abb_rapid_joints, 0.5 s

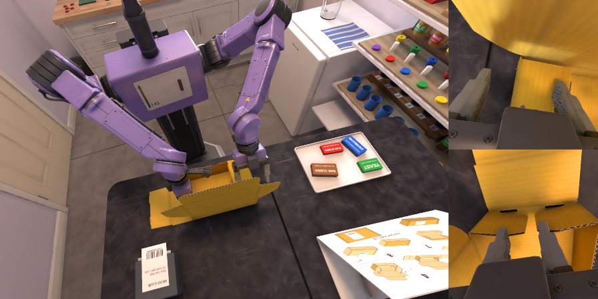R joints 144 -1 29 93 -7 -60 153, 518 -62 80, 9 -1 -100, -99 14 -9, 39. L joints 142 29 37 107 -64 -48 66, 581 151 113, 50 -8 -86, -17 -99 0, 83. Torso joints 731. Base. Camera 803 0 760, -50 15 -85, 40 91 -7
T_ROB_R: MoveAbsJ [143.9,-1.5,29.0,93.4,-7.2,-60.0,152.6], vmax, fine, tool0;
T_ROB_R: g_MoveTo 39.4;
T_ROB_L: MoveAbsJ [141.7,29.4,36.7,107.0,-64.4,-47.8,66.3], vmax, fine, tool0;
T_ROB_L: g_MoveTo 83.5;
Set_torso [731.4];
Set_base [0.0,0.0,0.0];

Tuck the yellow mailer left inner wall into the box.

T_ROB_R: MoveAbsJ [142.5,-1.7,28.7,93.0,-7.4,-59.9,152.2], vmax, fine, tool0;
T_ROB_R: g_MoveTo 40.8;
T_ROB_L: MoveAbsJ [136.0,25.6,34.5,107.0,-73.5,-41.0,72.3], vmax, fine, tool0;
T_ROB_L: g_MoveTo 70.7;
